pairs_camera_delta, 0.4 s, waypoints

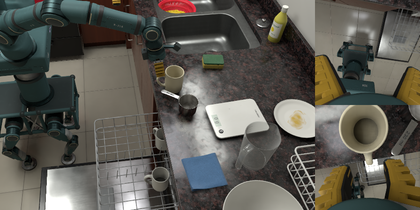R 7 -152 1334, 14 63 76, 13 75 -65, 50. L -188 -480 1458, -3 66 75, 17 75 -64, 87. Camera 1413, 3 -66 -75

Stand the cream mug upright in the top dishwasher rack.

R: position x=+1 y=+6 z=+1 rotation rx=-0.1 ry=+0.1 rz=+0.0 grip=-1 | L: position x=+0 y=+0 z=+0 grip=+1
